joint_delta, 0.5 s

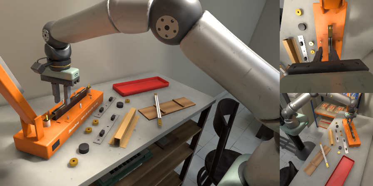R joints -35 54 -23 60 20 70 -112, 654 269 130, -1 0 -100, 82 57 -1, 27. Torso joints 547. Base. Camera 107 484 465, 59 -67 -45, -70 -71 13

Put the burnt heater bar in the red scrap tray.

R518527498446505519530500 B500500500
